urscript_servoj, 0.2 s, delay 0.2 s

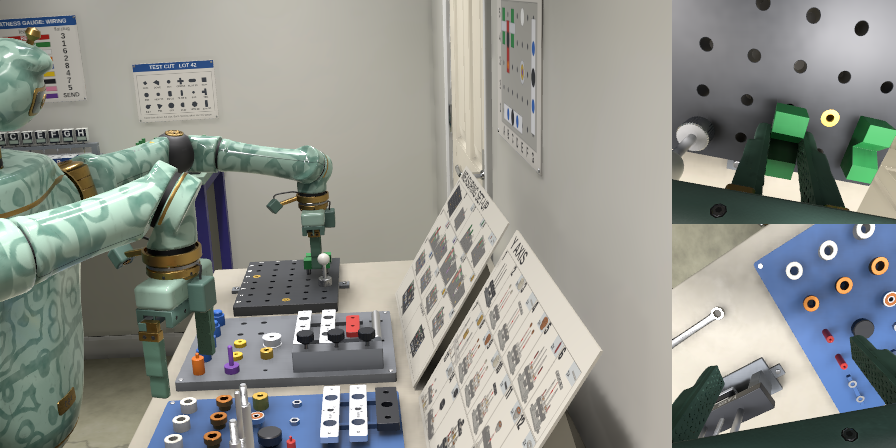R joints 124 53 -100 114 144 -113 107, 447 -239 167, -1 0 -100, 17 99 0, 110. L joints 112 75 -112 76 125 -97 36, 475 565 33, 0 0 -100, -11 99 0, 24. Torso joints 272. Base. Camera 785 -1147 599, -15 95 -27, 99 14 -6
servoj([2.1575, 0.9258, -1.7404, 1.9839, 2.5129, -1.9804, 1.8688]) # right
rq_move(0) # right
servoj([1.9598, 1.3130, -1.9552, 1.3337, 2.1782, -1.6870, 0.6281]) # left
rq_move(200) # left
set_torso([0.272])
set_base([0.000, 0.000, 0.0000])

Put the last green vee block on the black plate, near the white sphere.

servoj([1.9552, 1.3150, -1.9548, 1.3344, 2.1751, -1.6814, 0.6248]) # left
rq_move(255) # left
